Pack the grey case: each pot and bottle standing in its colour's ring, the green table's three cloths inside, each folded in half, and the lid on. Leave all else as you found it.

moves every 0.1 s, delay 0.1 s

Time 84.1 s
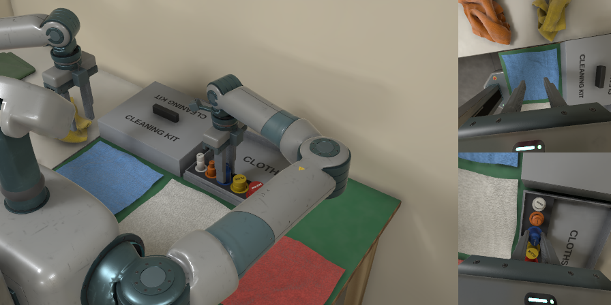C540 R505752521500600500558500582029e553681450 L413717532501600500558500582049e329665533

R500502498
hold
hold
R501501498500500500511
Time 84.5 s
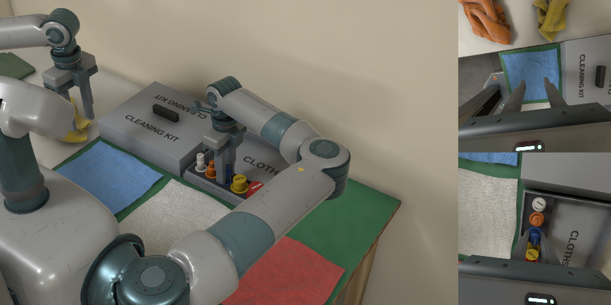C540 R505753521500600500558500582029e553682450 L413717532501600500558500582049e329665533

hold
hold
R500499499
hold
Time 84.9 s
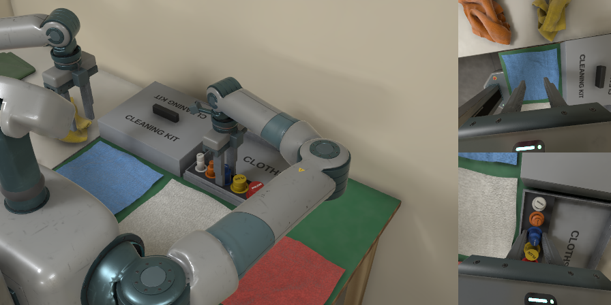C540 R505754521500600500558500582040e553682450 L413717532501600500558500582049e329665533

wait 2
R500493498 L505501495
R500485498 L510504491
R500474499 L518508484
R500466497e500480500 L524512479
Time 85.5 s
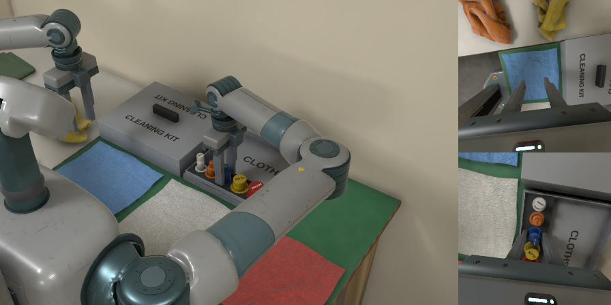C540 R505752521500600500558500582040e553681450 L414718532501600500558500582049e330665533

R498461487e504477496 L532516474
R494461474500500500504e511476488 L538518469
R491472459e516483483 L542520466
R488483449500500500505e519489479 L544521464
